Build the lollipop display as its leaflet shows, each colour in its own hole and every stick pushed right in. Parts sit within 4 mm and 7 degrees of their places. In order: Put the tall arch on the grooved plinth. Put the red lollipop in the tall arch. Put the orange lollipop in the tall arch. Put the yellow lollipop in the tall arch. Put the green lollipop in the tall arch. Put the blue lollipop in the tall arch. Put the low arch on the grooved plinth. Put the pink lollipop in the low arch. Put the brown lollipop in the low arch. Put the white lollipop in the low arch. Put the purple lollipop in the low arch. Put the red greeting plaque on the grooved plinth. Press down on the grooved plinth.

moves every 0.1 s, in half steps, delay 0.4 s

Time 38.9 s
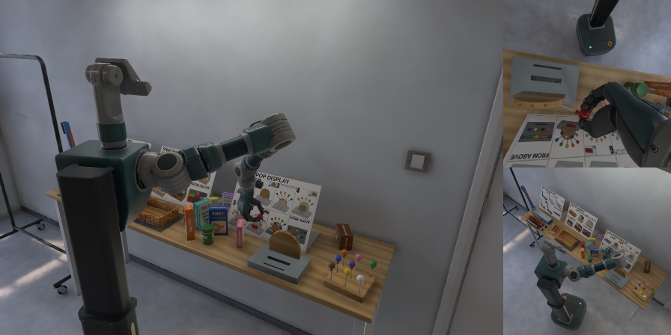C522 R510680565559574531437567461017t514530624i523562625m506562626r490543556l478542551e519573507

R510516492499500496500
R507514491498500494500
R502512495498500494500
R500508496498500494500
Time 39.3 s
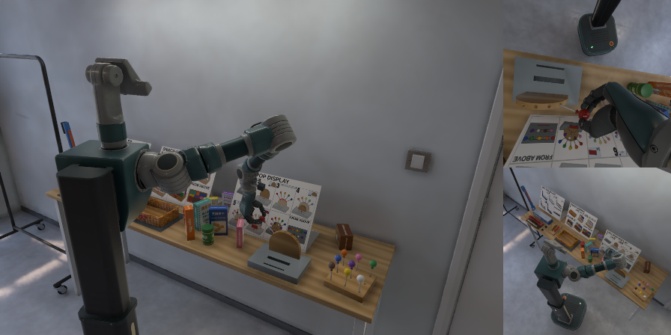C522 R512682563560574531437567460017t514530624i523562625m506562626r490543556l478542551e520574507

hold
hold
R499500498
hold
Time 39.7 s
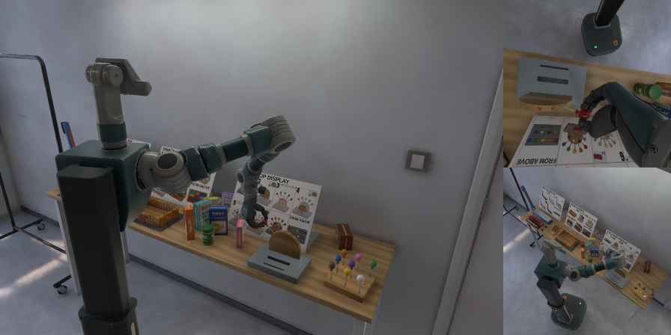C522 R513685562563572529440569459017t514530624i523561625m506562626r490543556l478542551e519575510

Rt501512497i499494498m500494498
R497498499t500504499i500498499m500498499
Rt500499500i500501500m500501500
Rt500499500i500502500
Rt500499500i500502500m500502500
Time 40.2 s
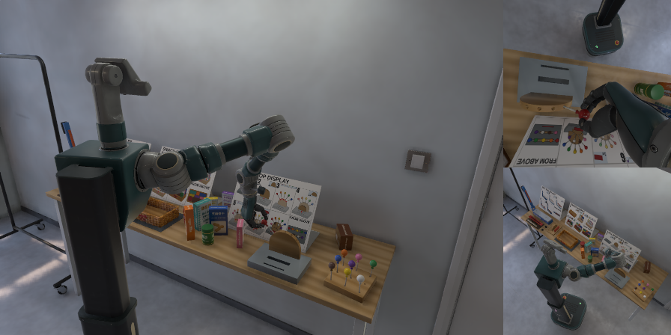C522 R513685562563572529440569459017t514530624i523561625m506562626r490543556l478542551e519575510

Rt500498500i500503500m500503500
Rt501495500i500507500m500507500r500499501l500499501
Rt501492500i500509500m500509500r500500503l501498504
Rt501495500r500498506l500499503
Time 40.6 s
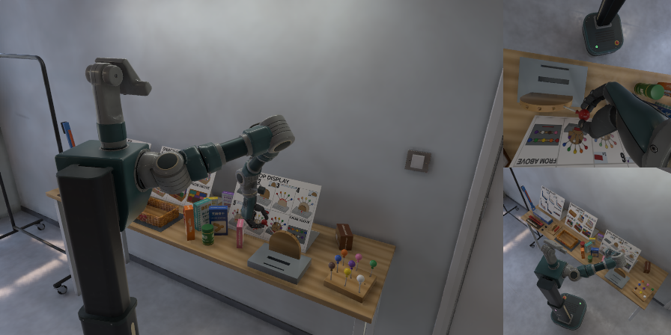C522 R514685562563572529440569459021t514527624i523563625m506564626r490543556l478542551e519575510

R497498497r500499503l501498505
Rr500497504l500500503
Rr500498504l500500503
Rl500500502
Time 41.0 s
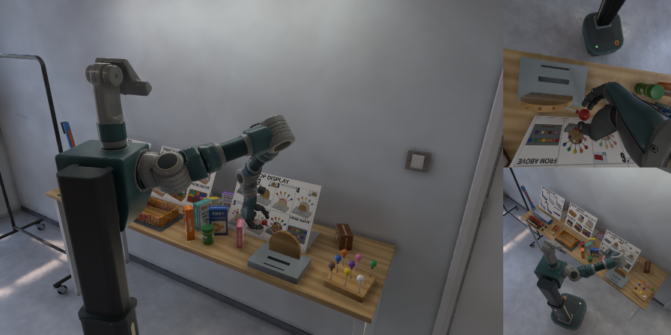C522 R514685562563572529440569459037t515521624i523572625m506573626r490542560l478541554e519575510

hold
Rr500501501
R490488495t500495500i500505500m500505499r500501501l501500501
R474470495r500501501
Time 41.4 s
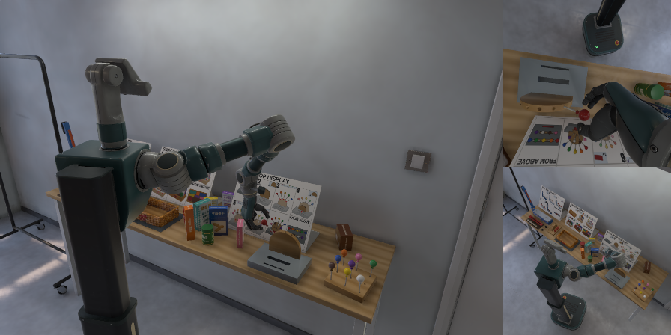C522 R513685562563572529440569459037t515521624i523573625m506574626r490539564l478540558e519575510

R485456489505506502500m500504500
R521450477513514506500l500499501
R552454468518520508500
R564460465518522508500
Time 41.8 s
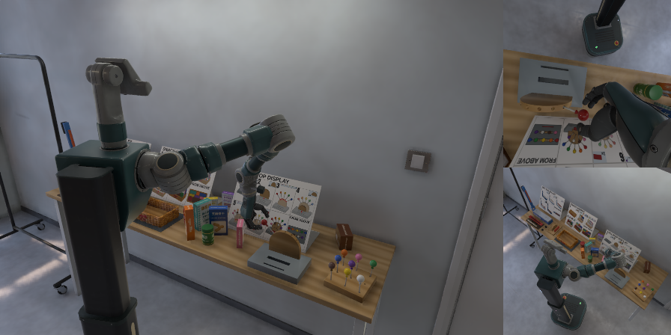C522 R511681562563572529440569460046t515517624i524577625m506578625r490540566l479540559e519573509

R563464468517522506500e524576371
R552474474515518505500e515622375
R542482480514514503500e497666396
R538486481512514504500e481662426
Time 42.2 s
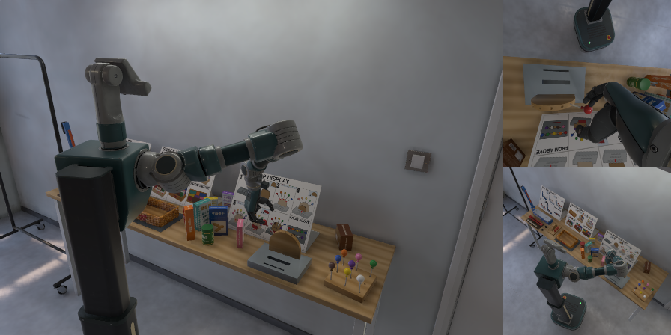C522 R521672556563572529432569476047t515516624i524578625m506579625r490540566l479539560e525577486

R541486478510516503500e474618448
R558484472514520503500e468594454
R580486463522524507500e461584448
R596496453524528508500
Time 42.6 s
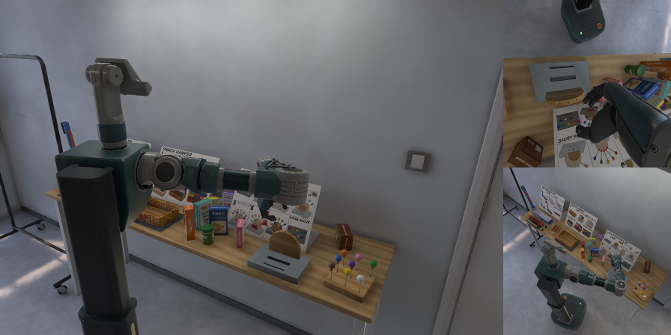C522 R532667551562572530426567493047t515516624i524578625m506579625r490540566l479539560e525608463

R597506451524530508500
R590520455524528508500
R582532463524528508500
R577542465524528508500
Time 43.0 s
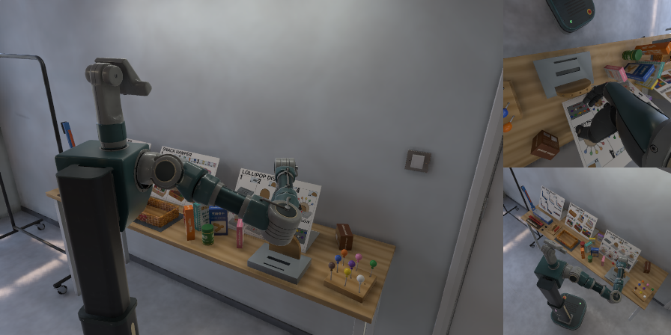C522 R548666544563572530423562514047t515516624i524578625m506579625r490540566l479539560e517626453

R573550466524528508500
R572558469524528508500
R568564470524528508500
R557560476520524507500
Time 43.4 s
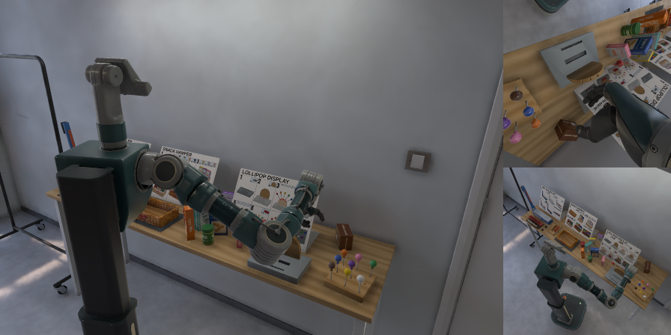C522 R567672535564571529424551541047t515516624i524578625m506579625r490540566l479539560e510637449

R548550484515518505500
R534540494509510501500
R523534500
R513522501
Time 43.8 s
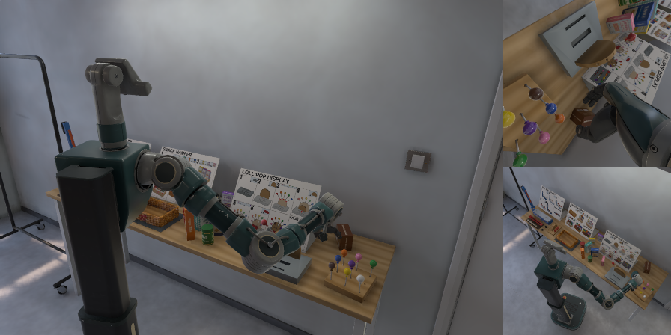C522 R582686529565571528432537563047t515516624i524578625m506579625r490540566l479539560e506644451

hold
hold
hold
R497498499500502500500
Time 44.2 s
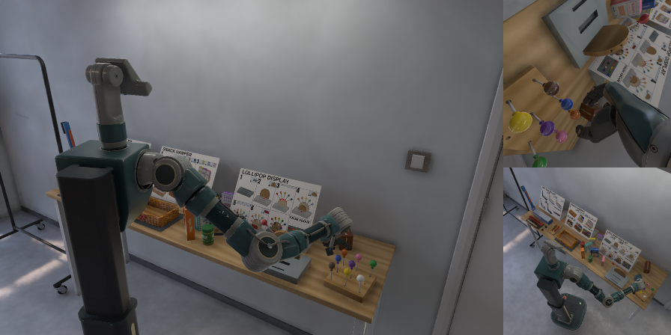C522 R588693528565570528434534567047t515516624i524578625m506579625r490540566l479539560e507646456

R500502500t500504500i500496500m500496500
R508516505t500510500i500491500m500490500
R514526508502500499500t500512500i500488500m500488500
R516528509t500511500i500488500m500487500
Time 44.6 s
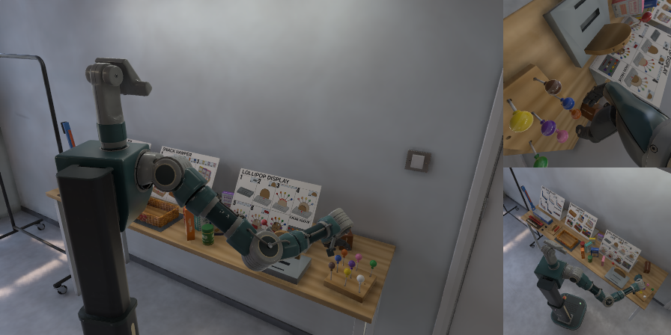C522 R588694528566570528435534568047t515516624i524578625m506579625r490540566l479539560e507646456

R511522507t500509500i500495500m500494500
R503510503t500502500i500495500m500495500
Rt500499500i500499500m500498500
Rt501505498i500496499m500495498r500500499l500500499
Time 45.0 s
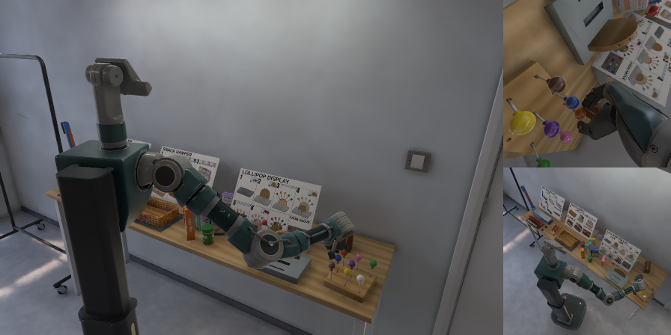C522 R591699530565570528435533568024t515527624i524566625m506566626r490540566l479539560e508647461

Rt502514496i499494498m499494497r500500497l501500497
Rt502517495i499493498m499493497
Rr500500497l501501497
Ri499494498m500491496r500500497l501501497
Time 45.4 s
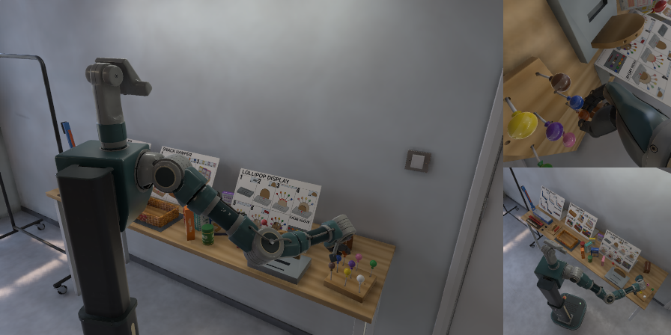C522 R592700530566570528435534568017t515529624i524561625m507562625r490540565l478539559e508647462

hold
R497492499r500500497l500500498
R497472497m500491497l500500498
R491452504500498500500t501510497i500497499m500493498r500501497l500500498
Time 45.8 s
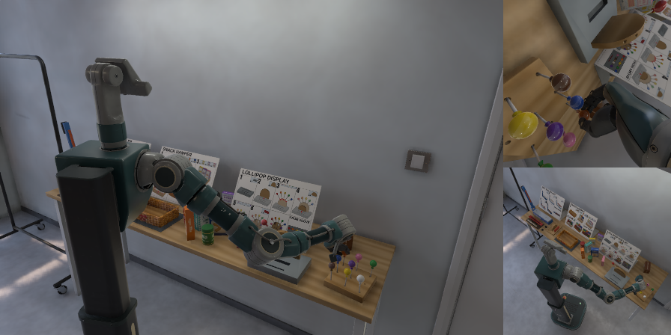C522 R592700530566570528435534568015t515531624i523560625m506562625r490540562l479540556e508647462

R470446522495492498500l500501498
R452450544492486495500
R439458559491482493500t500510497i499496499r499501498l500501499
R433464566488480492500t500511497l500501499
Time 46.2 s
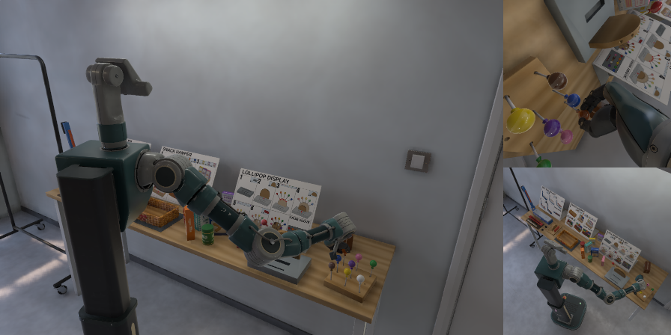C522 R591694531565570529434534567015t515531624i524560625m506562626r490541558l479540553e509645460

R428466563488478490500t500513496i499495498m499492496r499501499
R422466559488478492500t500515496i499494498m499491496r500502499
R416464551488478492500
R414462543488478492500i499494498m500491496
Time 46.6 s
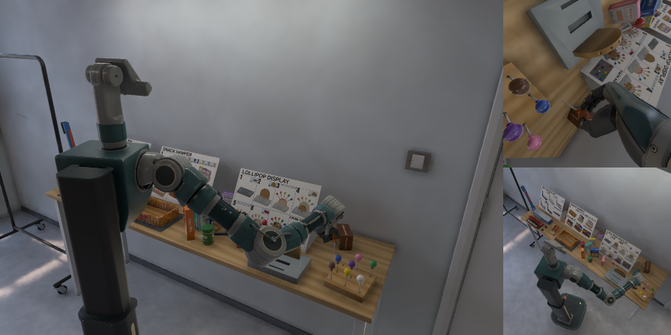C522 R578685544566569532428544554015t515531624i524560625m506562626r490542556l478541551e510643459

R408464534488478492500
R405464527488478492500
R404466517487478494500t500513496i499495499m500492497
R403466509486478492500t500512496
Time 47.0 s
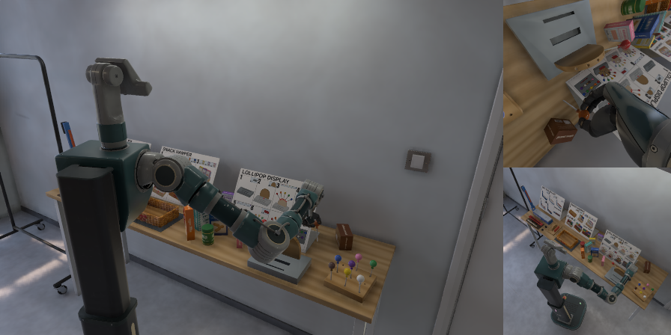C522 R562679554565567535424552540014t515531624i524559625m506562625r490543556l478542551e512640460

R402466501488478492500
R404468494488478492500t499511497
R415478489486478492500t499510497i499496498m500493497
R432488489489482493500
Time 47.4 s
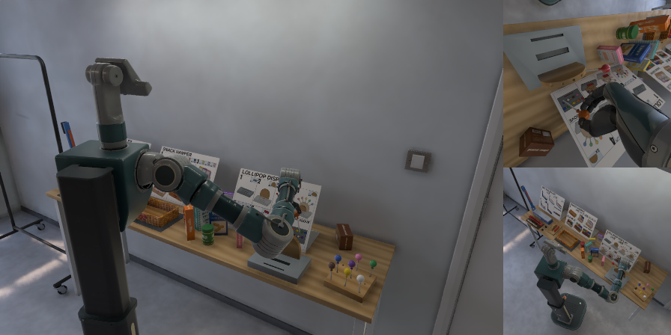C522 R542671559563567539423560522014t515531624i524559625m506562626r490543556l478542551e515635460

R458506490495490498500t500509497i499497499
R479516491t500510497
R493512494t500512497
R497502497t500513497i499496499m500492497
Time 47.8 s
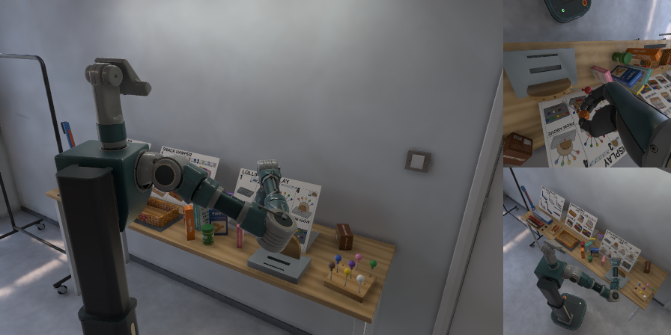C522 R523667557561566543425566503015t514531624i523559624m506562626r490543556l478542551e517631460

hold
Rt500511497
R497500499t500509497m499493497
R499502498501500497500t500508498i500497499m499494498
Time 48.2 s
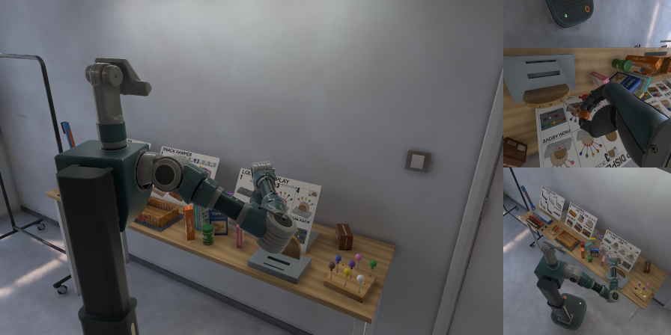C522 R521669556560567544425566503015t515531624i523559625m506562626r490543556l478542551e517632459

R499506496500498496500t500507498i500498499
R500510496t500505499i500499500m500495498
R502514495r500500501
R504516494l500500501
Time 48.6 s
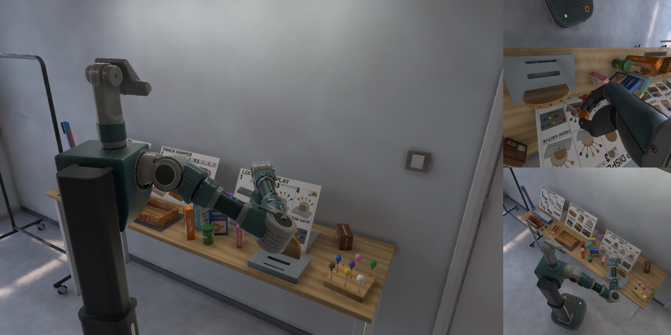C522 R522669556561566544425566503015t514531624i523559625m506562626r490543556l478542551e516632459

R504518494501500497500r500499501
R502520495498500494500
R499518498496500495500
R498512501498500494500i500499499
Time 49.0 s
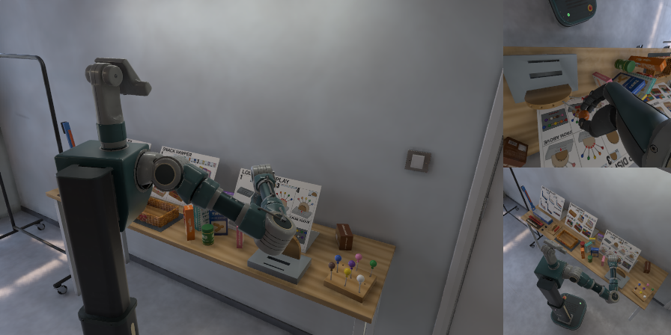C522 R522672556561566544426567502016t515530624i523560625m506562626r490543556l478542551e516633458

R497508499499500496500m500496498
hold
Rt500508498i500498500
Rt500511497i499497499m500494498
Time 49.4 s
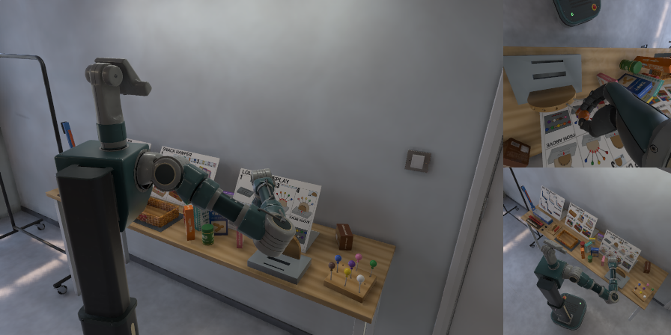C522 R523676555563564543429570501016t515530624i523559625m506562626r490542557l478542552e515633458

Rt501512497i499496499m500493498
Rt501508498i499498499m500495498
R497500499t500502500i501500500m500499500
Rt500499500i501501500m500501500
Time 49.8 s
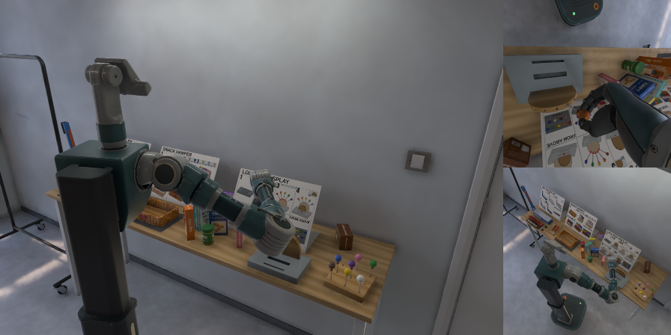C522 R523676555564564543429570501015t514530624i523559625m506562625r490542557l478542552e515633458

Rt500498500i500502500m500502500
Rt500498500i500503501m500503500
Rt500498500i500504501m500503500
Rt501494500i500509500m500506500r500500502l500500501
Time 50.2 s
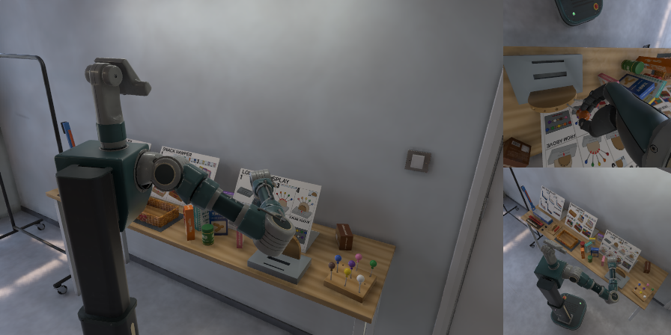C522 R523677555564564543429570501017t514528625i524559625m506563626r490542557l478542552e515633458

Rt501493500i500511500m500508500r500497503l501498503
R497496499499500498500r500498506l500499503
Rr500499505l501498505
Rr500500504
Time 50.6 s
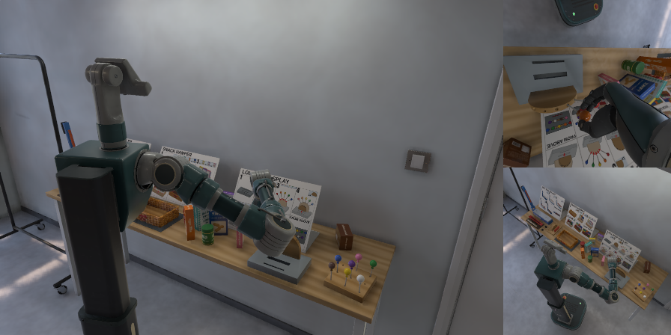C522 R523677555564564543429570501024t514526625i524564625m506567626r490542557l478542552e515633458

R493494498t500498500i500502500m500502500l501499504
R480476493t500495500i500506500m500505500r500500502l500500502
R477464485503504501500r500500502
R497470475508514505500
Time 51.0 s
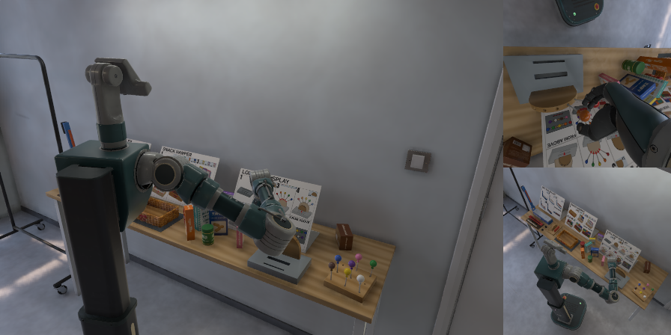C522 R523676555564564543429571501037t515520625i524573625m506573626r490540564l479539558e516633458

R522482466516522509500
R538492460519528510500
R544498458519530510500
R547500459519532510500
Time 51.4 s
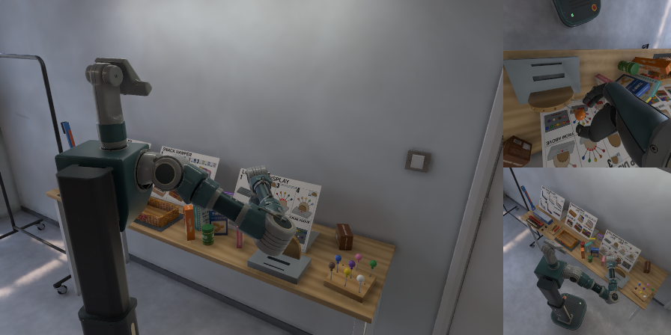C522 R522671551565564541428569509047t514516625i524578625m506578626r490540566l478539559e515633455

R548500458519532510500
R548498458519532510500
R547498459519530510500
R545498462521530509500e455534483
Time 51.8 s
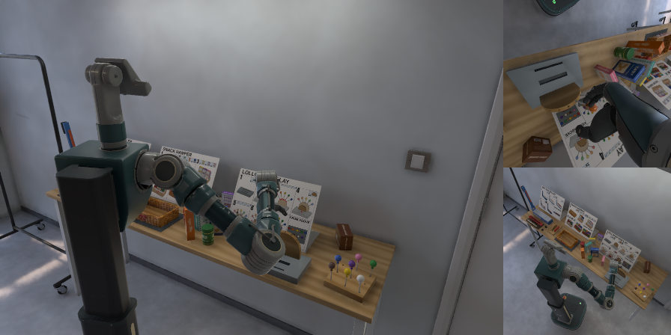C522 R532670542569564535427559535047t514516624i524578625m506578626r490540566l478539559e505642445

R547500459518532508500e457534488
R547500461518532508500
R547500461519530510500
R547502461521530509500
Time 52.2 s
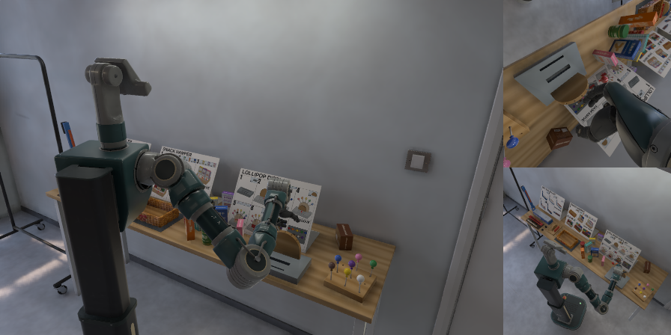C522 R542670534570565529432548556047t514516625i524578625m506578626r490540566l478539559e495649439

R547504461521530509500
R547508461519530510500
R545514462519530510500
R542518465519532510500
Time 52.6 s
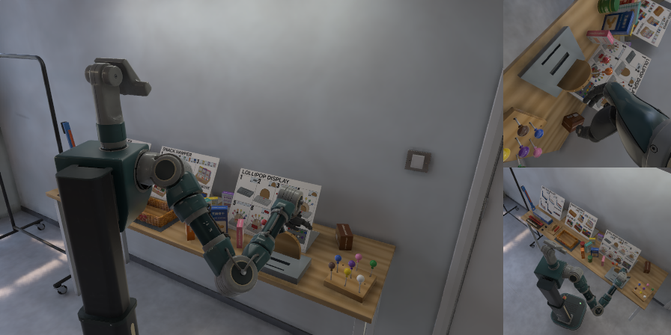C522 R553670525571566522445534576047t514516625i524578625m506578626r490540566l478539559e487655437

R539520466519532510500
R539524468519530510500
R541528467519530510500
R539530468521530509500
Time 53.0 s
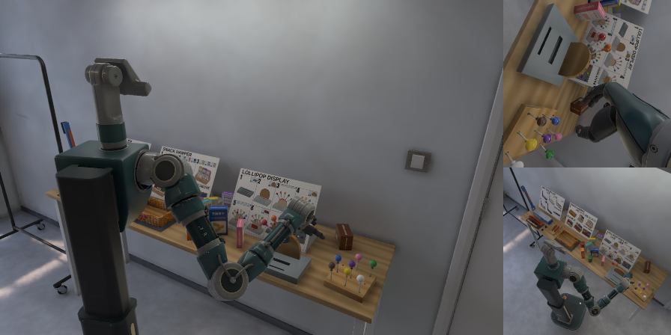C522 R563673516570570516462517591047t514516625i524578625m506578626r490540566l478539559e482659438

R537532469521530509500
R536532470519530510500e486522531
R533532475516530509500
R529532481513524506500
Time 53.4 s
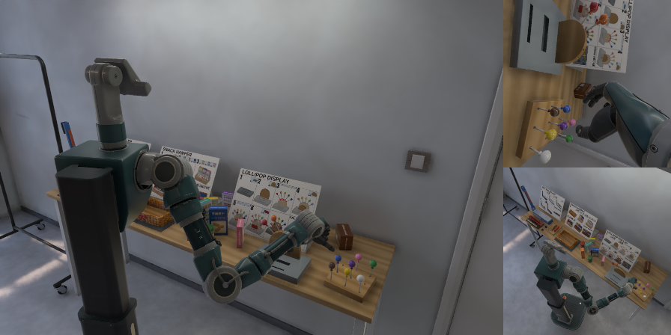C522 R572679509567573511483501599047t514516624i524578625m506578626r490540566l478539559e478663442

R526532484510516505500
R523532487505508502500
R517526494
R507514497
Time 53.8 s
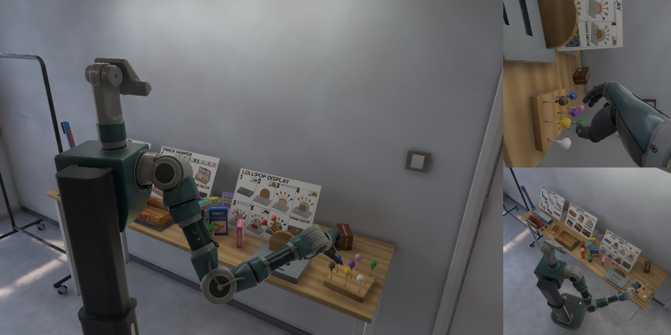C522 R580687503564577507504488599047t514516624i524578625m506578626r490540566l478539559e476667448

R500502500
hold
hold
hold
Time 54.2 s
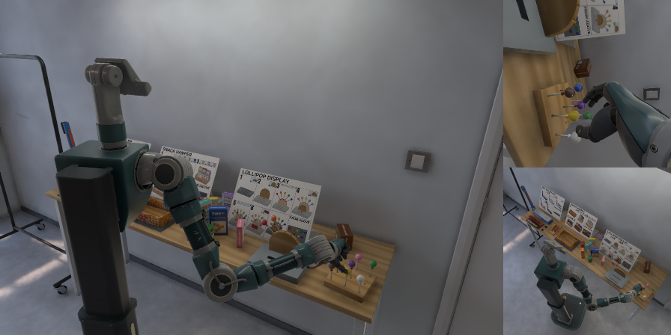C522 R584693501563577506508485599047t514516625i524578625m506578626r490540566l478539559e477667450

hold
R499500503
hold
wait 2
R505514502t501506500i500496500m500495500
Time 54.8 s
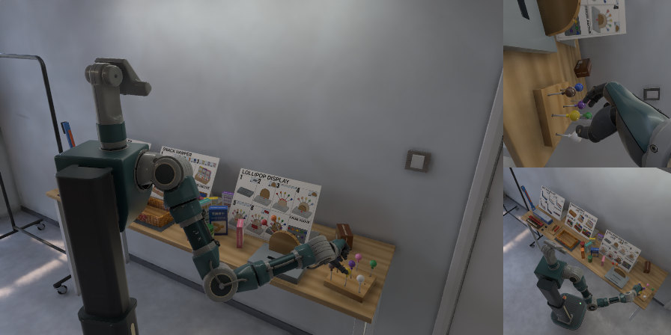C522 R584693501563577506508485599047t514516625i524578625m506578626r490540566l478539559e477668450

R511530502t501511500i500490500m500490500
R513534501501502497500t500513500i500488500m500487500
R511528502t500512500i500488500m500487500
R503516501t500502500i500498500m500498499
Rt501507498i499496499m500496498r500500498l501500499
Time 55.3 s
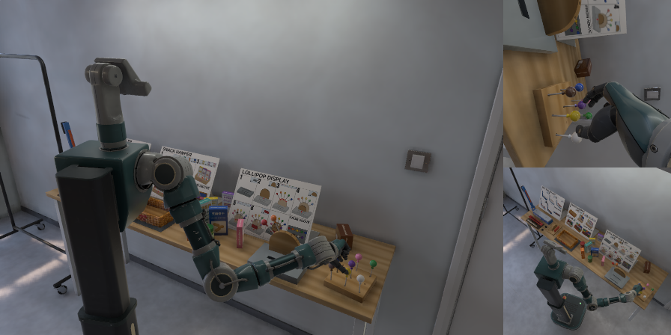C522 R585695501563577506508485599042t515519625i524576625m506575626r490540566l478539559e478668451

R497502499t501512496i499495498m500494497r500500497l501500497
Rt501514496i499493498m500492497
Rr500500497l501500497
Rt501509498i499495499m500494498r500500497
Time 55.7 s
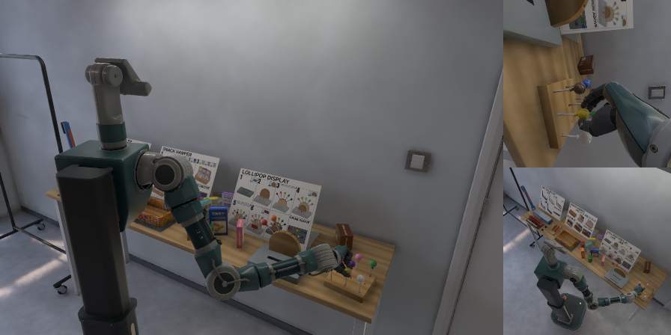C522 R587700502564576506509485598021t515529625i524565625m506565625r490540566l478539559e478668452

Rl500500498
Ri500496499r500500497l500500498
R498496501l500500498
R498476501
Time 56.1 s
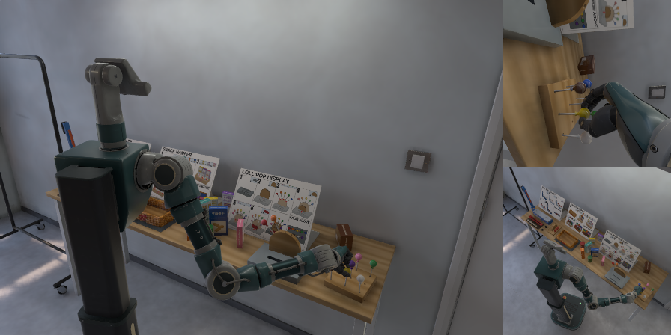C522 R587700501564576506509485598017t515532624i523564625m507564625r490540562l479539556e478668452

R497450503t501510497r500501498l500501498
R479428508
R459418511e490500485
R443416513r499501499l500501499e482504485
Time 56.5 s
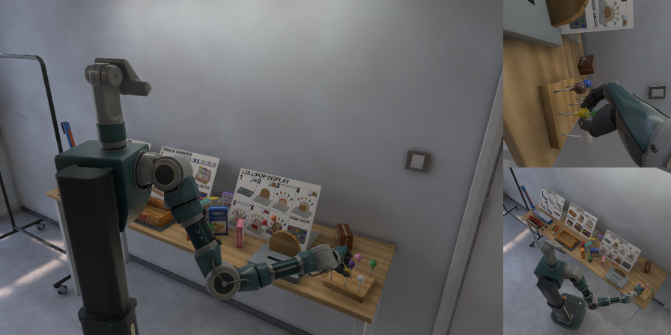C522 R587700502564576506509485598017t515531624i524563625m507563625r490540559l479539553e478668452

R435416516t501511497i499495499m499494498e482502485
R430418520t501513496m499493498l500501499e484500487
R427424523501498502500t501515495i499494498m499492497r500501499e486502492
R424432531500496500500
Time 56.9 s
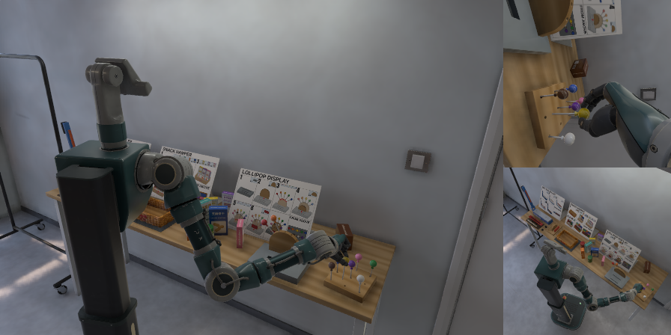C522 R580682504564576506509485598017t515531624i524563625m507563625r490541557l479540552e476668448

R421442540501494497500t501516495i499492498m500491497r500502499
R420462554503490497500t501515495
R420480566503486497500
R427492579502486495500t501513496i499494498m500492497e481518529
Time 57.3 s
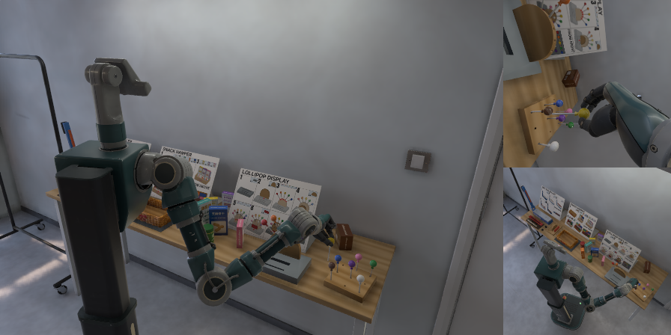C522 R564665509564576507508485599016t515532624i524563625m506563625r490542556l478541551e471668446

R434498587502490495500t500510497i499495498m500494497
R446500595502494499500
R455500596
R466506585i499496499m500494498
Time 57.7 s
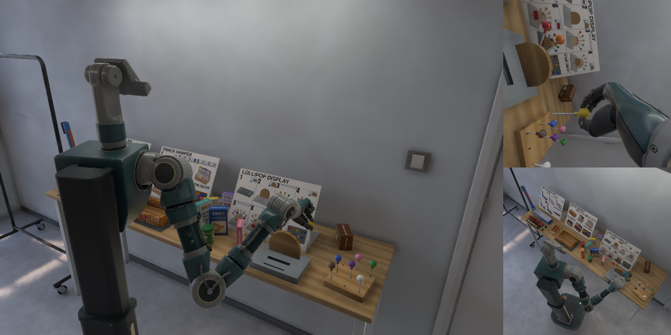C522 R548660522566574513499483599016t515531624i524563625m506563625r490543556l478541551e467671449

R472514568e494514552
R482522543e484512532
R488526524
R495518508
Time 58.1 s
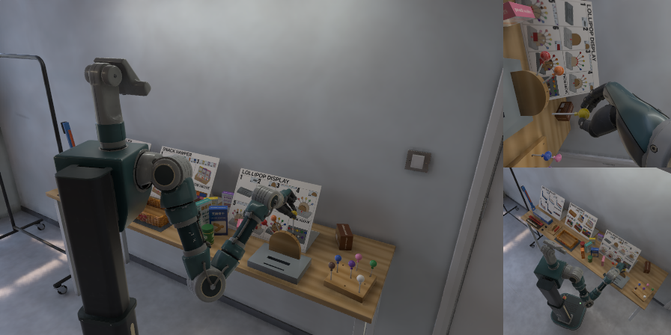C522 R538661542566573515497483598017t515531624i524563625m507563625r490543556l478541551e467675461

hold
hold
R497498497
hold
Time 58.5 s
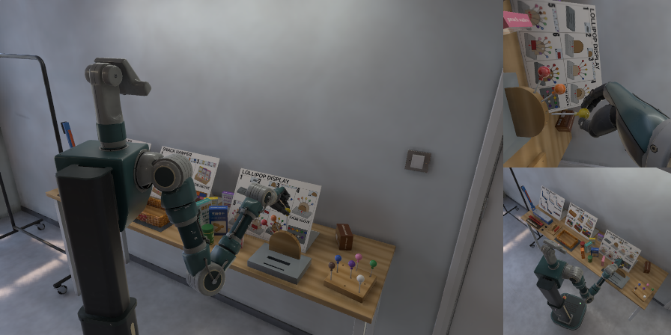C522 R536666549566574515497483598017t515531624i524563625m507563625r490543556l478541551e464677466

R497502499502500499500
R497506499
R496510500502500499500
R496514500
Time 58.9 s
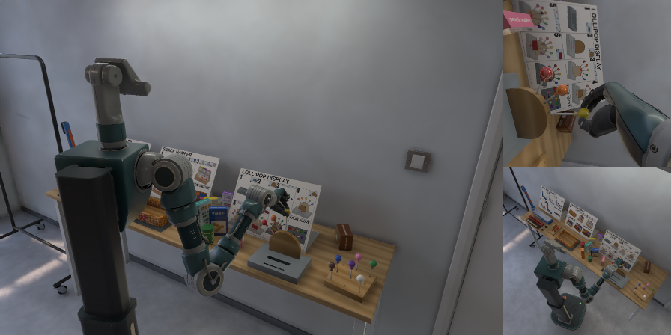C522 R536666549566574515497483598017t515531624i524563625m507563625r490543556l478541551e464677465

R497518499
R497520499
R499520496501500504500
R502516495505500507500e508494482
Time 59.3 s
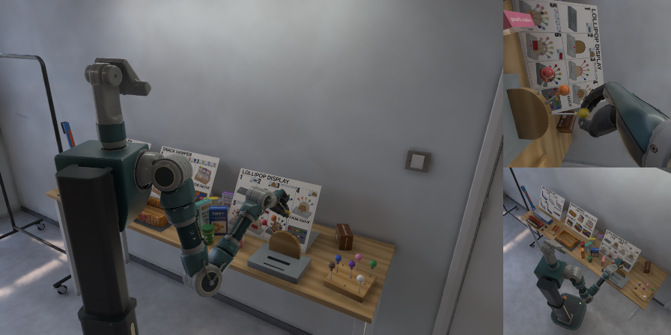C522 R536668549566573516496481598017t515531624i524563625m507563625r490543556l478541551e462677464

R503512497505500507500e517492477
R503508497e516492479
R499504498501500502500e508494488
R497502499t501512497i499495499m499493498e504498494
